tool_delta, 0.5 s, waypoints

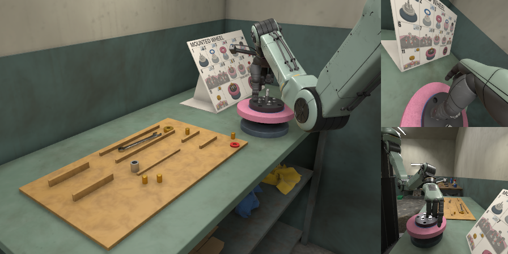R 242 373 1147, 1 100 4, 29 -4 96, 62, tips 22 0 149, 20 110 150, 8 53 90, -13 49 79. Base. Camera 493, 0 41 91, 100 0 0

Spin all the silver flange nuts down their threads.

R484526501500500500493t495507500m500500500r500500500 B500500500
